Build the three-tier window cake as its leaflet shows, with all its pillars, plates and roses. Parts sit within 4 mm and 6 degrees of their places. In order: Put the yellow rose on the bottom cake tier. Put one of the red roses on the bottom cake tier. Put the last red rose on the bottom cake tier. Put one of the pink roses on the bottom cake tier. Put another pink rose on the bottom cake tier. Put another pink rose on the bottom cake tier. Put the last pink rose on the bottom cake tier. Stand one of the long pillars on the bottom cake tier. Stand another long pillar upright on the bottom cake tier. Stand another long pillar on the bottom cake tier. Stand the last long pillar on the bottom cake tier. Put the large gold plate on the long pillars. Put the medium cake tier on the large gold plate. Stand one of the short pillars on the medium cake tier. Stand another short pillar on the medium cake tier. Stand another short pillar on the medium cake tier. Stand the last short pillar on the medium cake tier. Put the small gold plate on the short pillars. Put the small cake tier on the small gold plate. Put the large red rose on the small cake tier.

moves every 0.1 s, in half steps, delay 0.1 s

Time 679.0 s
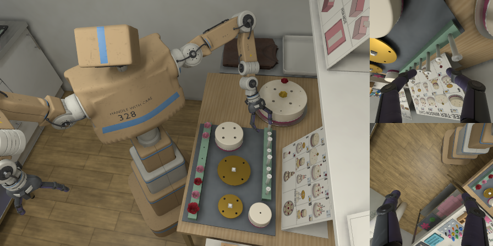C554 R361707333500600500588500548126t500426646i500574647e333636382 L563791443527581448588501548062t500540646i500461646e546693518

L419506424502536501500
L415506426502536501500
L414506428502536501500
L412506431503536500500
L408506436503536500500e518544433
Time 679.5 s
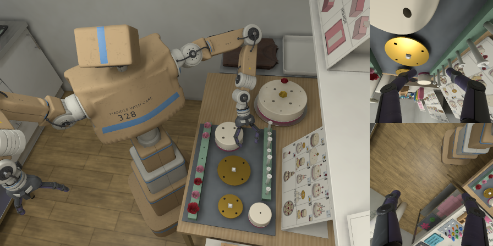C554 R361707333500600500588500548126t500426646i500574647e333636382 L540793423508582444599501516062t500540646i500461646e552706505

L409504439503536500500
L405504441503536500500
L404506445503536500500
L404506448503536500500
L401506448503536500500
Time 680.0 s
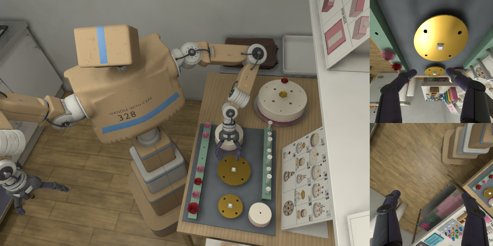C554 R361707333500600500588500548126t500426646i500574647e333636382 L512796405488584447598500479062t500540646i500461646e553718484

L397508450503536500500e485534396
L402508454503534500500e479526399
L402516457501532498500e468530403
L415522463500524500500
L442528477500514500500
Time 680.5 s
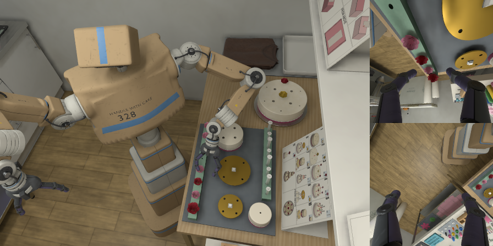C554 R361707332500600500588500548126t500426646i500574647e333636382 L486801392474585454587500451062t500540646i500461646e546727458

L473530490
L491518498
hold
L500498503
hold
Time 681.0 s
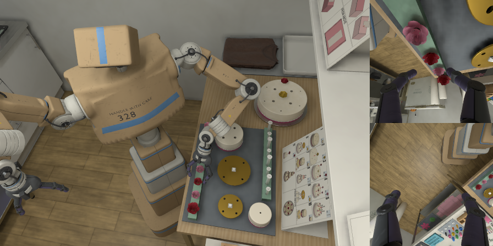C554 R361707333500600500588500548126t500426646i500574647e333636382 L482805390473585454586500449062t500540646i500461646e544730456

hold
hold
L500514503t500495500i500505500
L501532506
L501538506t500495500i500505500
L500532503t500495500i500505500
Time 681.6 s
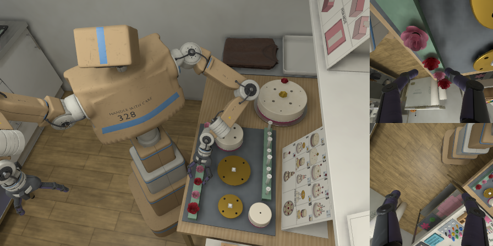C554 R361707332500600500588500548126t500426646i500574647e333636382 L482811391473585455586500449053t500535646i500465646e542733457

L500518503500500500500t500495500i500505500
Lt500495500i500505500
Lt500494500i500505500
Lt500494500i500505500
Lt500494500i500505500
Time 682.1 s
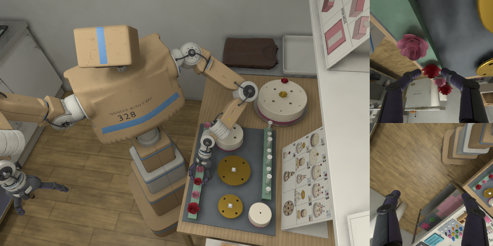C554 R361707332500600500588500548126t500426646i500574647e333636382 L482813391473585455586500449038t500527647i500472647e542734457

Lt500498499i500502499
Lt500494498i500508498
Lt500490497i500514496
Lt500488496i500517495
hold
Li500517495
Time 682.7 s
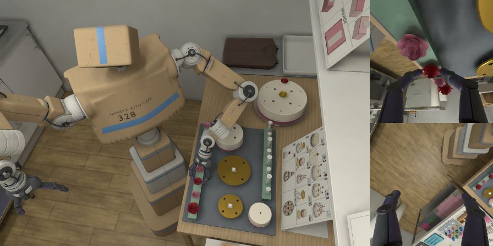C554 R361707332500600500588500548126t500426646i500574647e333636382 L482813391473585455586500449035t500525646i500473646e542734457

L500494503
L500476503
L500454503
L503436502
L511424506500498500500
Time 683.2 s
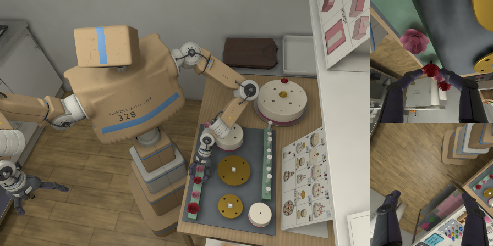C554 R361707333500600500588500548126t500426646i500574647e333636382 L482807391473585454586500449034t500525646i500474646e544730457

L536418515500490500500e533444510
L562424527500484500500
L582444537502480501500
L592464541502478501500
L598480546500478500500
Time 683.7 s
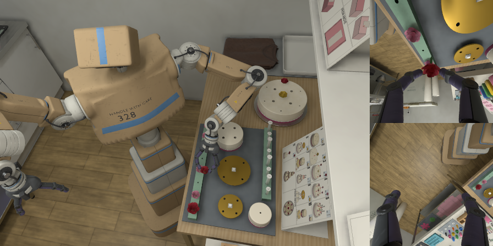C554 R361707332500600500588500548126t500426646i500574647e333636382 L497789397479585451592501461034t500525646i500474646e553717470

L600486547500478500500
L600488550500478500500
L594488551500478500500
L593490555501478498500
L592490557501478498500
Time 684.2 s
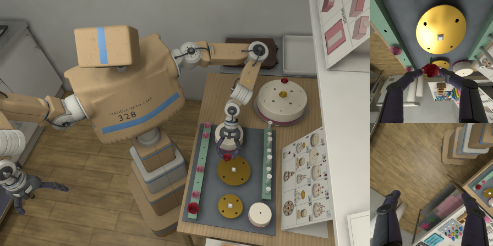C554 R361707333500600500588500548126t500426646i500574647e333636382 L524786410489585448598501480034t500525646i500474646e554707495

L591488561500476500500
L586488562500478500500
L587488568500478500500
L582488567498478499500
L583488573500478500500
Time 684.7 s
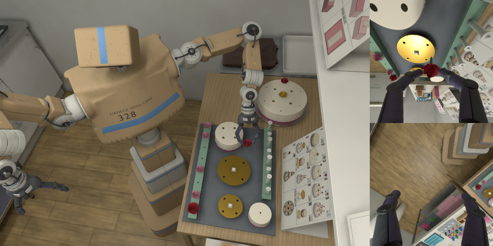C554 R361707333500600500588500548126t500426646i500574647e333636382 L551783429502585447600500503034t500525646i500474646e548696514

L579488572500478500500e473474550
L576488575501476498500
L572488577501478498500
L570488580500478500500
L569488582500478500500
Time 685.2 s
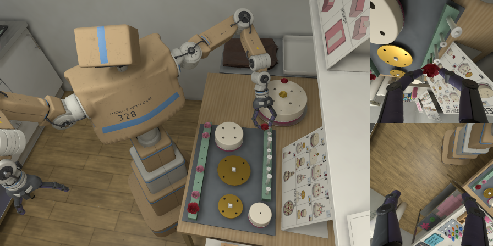C554 R361707333500600500588500548126t500426646i500574647e333636382 L570781447511585449598500522034t500525646i500474646e541689526

L566488585501478498500
L563488585501478498500
L562496587500476500500
L559506585498478499500e489504512
L552526577501482498500
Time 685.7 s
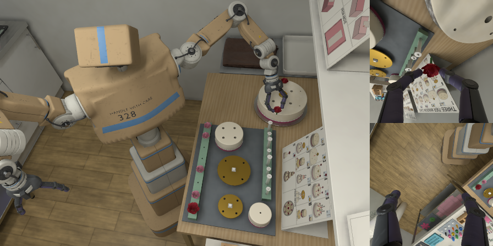C554 R361707333500600500588500548126t500426646i500574647e334636382 L590780473523585452590501544034t500525646i500474646e536686530

L541546561501486498500
L525550536501490498500
L506540512
L498522503
hold
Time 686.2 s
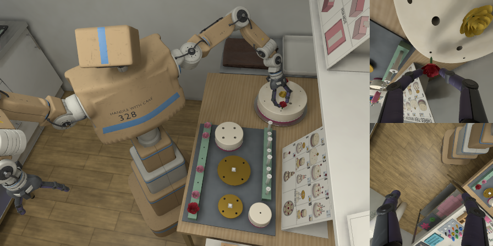C554 R361707333500600500588500548126t500426646i500574647e334637382 L597791481526585454587500550034t500525646i500474646e539691527

hold
hold
hold
hold
L497496498
hold
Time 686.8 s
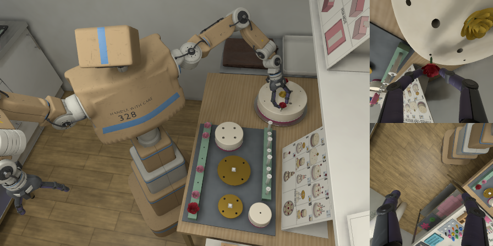C554 R361707333500600500588500548126t500426646i500574647e334637382 L597791481526585455587500550034t500525646i500474646e539691527

hold
hold
L497500500498500503500
L498502499497500508500
L500508500
L497514500
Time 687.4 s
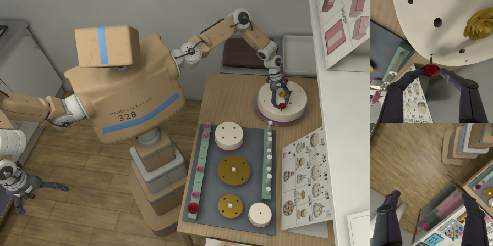C554 R361707333500600500588500548126t500426646i500574647e334637382 L597793481523585453587504550034t500525646i500474646e540692526

L497520500
L499524502
L497528500
L497526500
L497514500
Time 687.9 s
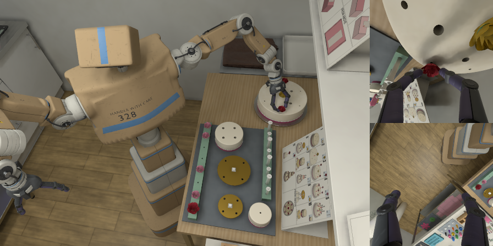C554 R361707333500600500588500548126t500426646i500574647e334637382 L597800481523585453587503550034t500525646i500474646e543696522

L497504500
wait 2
L498500499t500492498i500512497
Lt500497499i500504499
Lt500501500i500499500
Lt500503500i500497500
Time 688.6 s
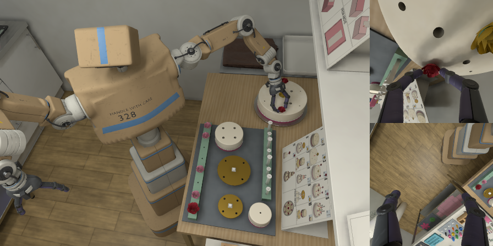C554 R361707333500600500588500548126t500426646i500574647e334637382 L597800481524585453587503550035t500526645i500474646e544696522

Lt500505500i500495500
L497494500t500514500i500487500
L496474502t500512500i500490500
L496454502t500507500
L489446494500502500500
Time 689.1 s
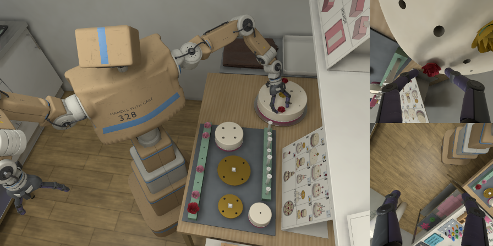C554 R361707333500600500588500548126t500426646i500574647e334637382 L597797481524585453587503550060t500539646i500462646e542694525

L480450483500506500500i500499501
L464464465500516500500
L447480450499526502500
L441490445499534502500
L446496449500536500500
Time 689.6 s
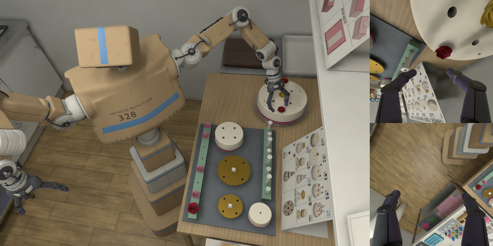C554 R361707333500600500588500548126t500426646i500574647e334637382 L588788472517585451593503537062t500540646i500461647e539689527

L447500450500538500500e510510490
L446500452500538500500
L444500455498536499500
L441502458500536500500
L440502460500538500500
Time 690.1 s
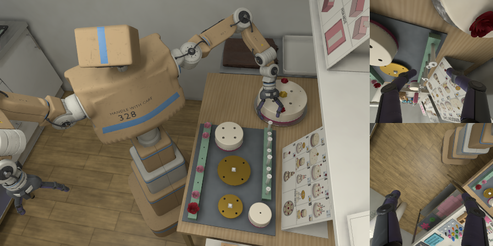C554 R361707333500600500588500548126t500426646i500574647e334636382 L573789459500585448600502504062t500540646i500461647e542691524

L436502465500538500500
L434502471499538502500
L434502475497538500500
L430502483498536499500
L428502489500538500500
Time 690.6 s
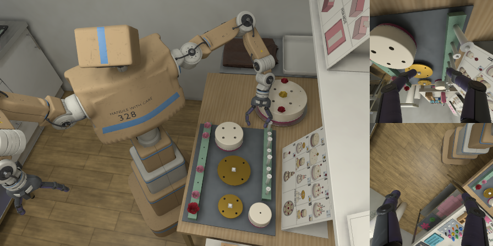C554 R361707333500600500588500548126t500426646i500574647e334636382 L556791450482585450595502469062t500540646i500461647e545693520

L428502496500538500500
L426502502500538500500
L428502509500536500500
L432502514499536502500
L432502521499538502500
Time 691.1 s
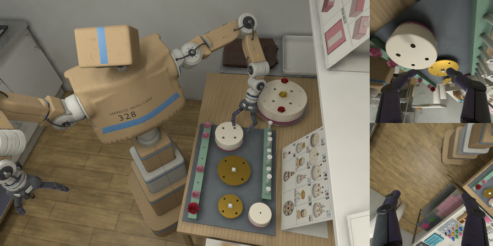C554 R361707333500600500588500548126t500426646i500574647e334636382 L536792451467585460578501438062t500540646i500461647e546694518

L434502525500538500500
L436502529500536500500
L438502533500536500500
L438502536500538500500
L436502539499538502500
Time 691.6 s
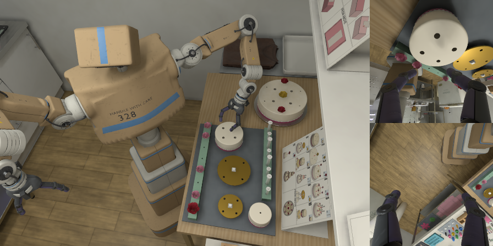C554 R361707333500600500588500548126t500426646i500574647e334636382 L519793458455585473552501415062t500540646i500461647e547695517

L438506539499538502500
L441512538500536500500
L440524540500534500500
L444534538500528500500
L461540526500518500500
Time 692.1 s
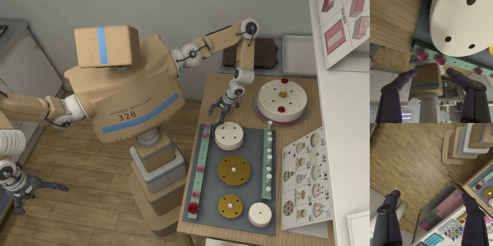C554 R361707333500600500588500548126t500426646i500574647e334636382 L502798469448585489521500402062t500540646i500461647e549700513

L482538511500508500500
L494522505
hold
hold
hold
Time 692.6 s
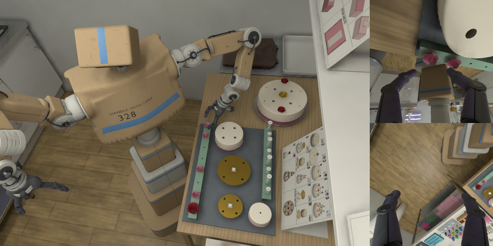C554 R361707333500600500588500548126t500426646i500574647e334636382 L498805472447585492515500401062t500540646i500461647e550704511

hold
hold
L499498502
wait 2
L500516503t500495501i500505500
L501532506
L499538504t500495500i500505500
L499532502t500495500i500505500
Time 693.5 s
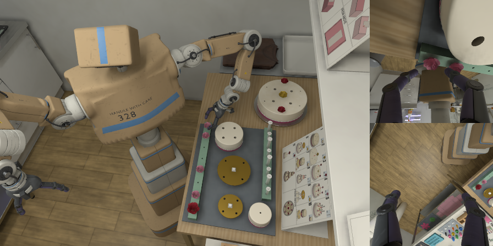C554 R361707333500600500588500548126t500426646i500574647e334636382 L499811472447584492515500401053t500535646i500465647e550707508

L499520502t500494500i500505500
Lt500495500i500506500
Lt500494500i500506500
Lt500494500i500506500
Lt500494500i500506500
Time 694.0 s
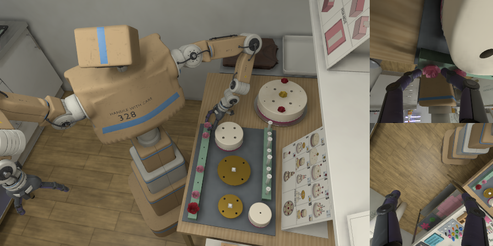C554 R361707333500600500588500548126t500426646i500574647e334636382 L499813472447585492515500401037t500526647i500473647e550709507

Lt500497499i500505499
Lt500493497i500511496
Lt500489496i500517494
Li500517494
Lt500488497i500517495
hold
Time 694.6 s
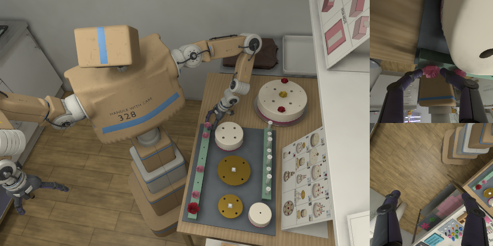C554 R361707333500600500588500548126t500426646i500574647e334636382 L499813472447585492515500401035t500526646i500474646e550709507

L499494502
L499476502
L499454502
L502434501500496500500
L509424502500492500500
L526428502500480500500
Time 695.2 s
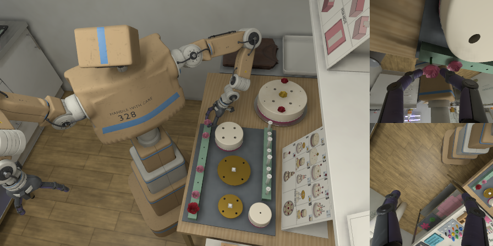C554 R361707333500600500588500548126t500426646i500574647e334636382 L499803472448585491518500402035t500526646i500474646e549699514

L540440503500470500500
L550454503499464502500
L555468504499462502500
L560478503500462500500
L560484503500462500500
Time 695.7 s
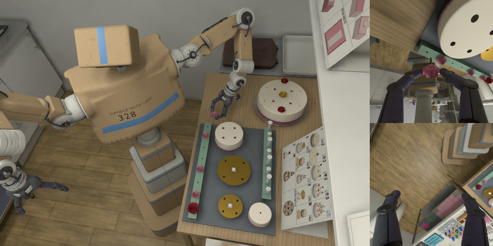C554 R361707333500600500588500548126t500426646i500574647e334636382 L512790473453585476546500411035t500526646i500474646e541685524

L559488505499462502500
L559492505500462500500e481492518
L562494504500462500500
L561494506500462500500
L560494507498462499500
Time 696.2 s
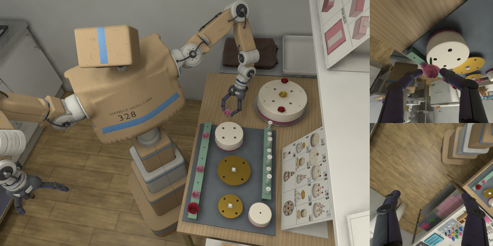C554 R361707333500600500588500548126t500426646i500574647e334636382 L529788473464585461574501433035t500526646i500474646e537682528

L558494506498462499500
L560492510501462498500
L559492512501462498500
L560494513500462497500
L559494512500462500500
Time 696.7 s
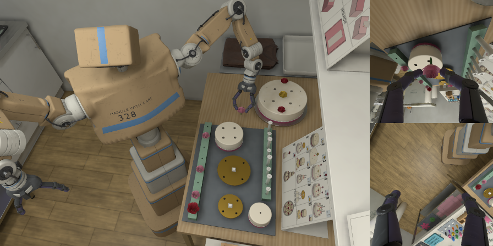C554 R361707333500600500588500548126t500426646i500574647e334636382 L546787475480585451593501463035t500526646i500474646e533681531

L558492513500462500500
L556492515500464497500
L558494516500464497500e490510513
L557494518500462500500e490512513
L556492519500462500500
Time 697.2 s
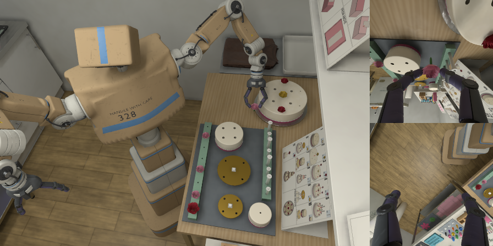C554 R361707333500600500588500548126t500426646i500574647e334636382 L564786479498585447600500497035t500526646i500474646e531683534

L557492521501462498500
L557492521501462498500
L554492521501462498500
L555492524501462498500
L554492525498462499500
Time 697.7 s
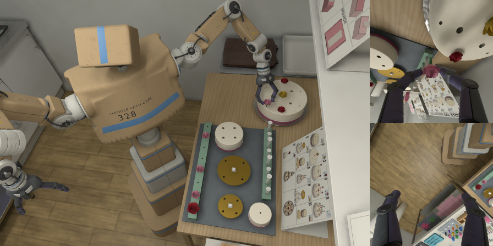C554 R361707333500600500588500548126t500426646i500574647e334636382 L580785484516585450595501532035t500526646i500474646e530684535

L555492527498462499500
L554492525501462498500
L554492525501462498500
L551494529501462498500
L552492531501462498500
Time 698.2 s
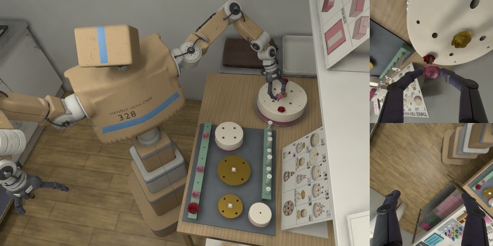C554 R361707333500600500588500548126t500426646i500574647e334636382 L596783492533585459578501563035t500526646i500474646e532687534

L552492531501462498500
L552492531500462500500e510516493
L550492530500462500500
L549492535501462498500
L549494535501462498500
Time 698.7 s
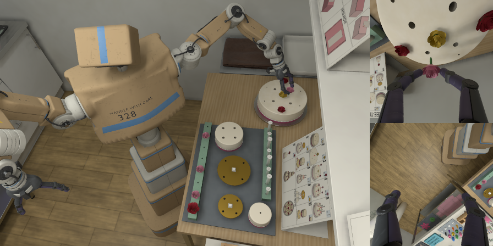C554 R361707333500600500588500548126t500426646i500574647e334636382 L611782500545585473550501586035t500526646i500474646e535690532

L549498535501462498500
L549502532501464498500
L552514534501466498500
L554526535501470498500
L535534524501482498500
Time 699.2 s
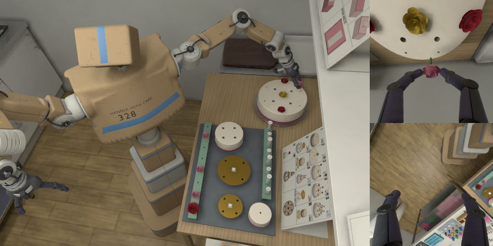C554 R361707333500600500588500548126t500426646i500574647e333636382 L627786511552585491517501599035t500526646i500474646e543696523

L514534511501492498500
L501520506
hold
hold
hold
